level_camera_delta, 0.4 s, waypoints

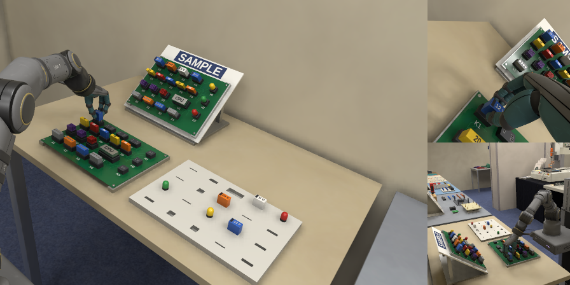R -273 546 971, 0 100 5, 56 -4 83, 10, tips 12 28 104, 19 51 105, 6 50 105. Base. Camera 581, 7 52 85, 99 -14 0

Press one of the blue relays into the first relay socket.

R501505499499500500490t501518493i499491497m499490496 B500500500
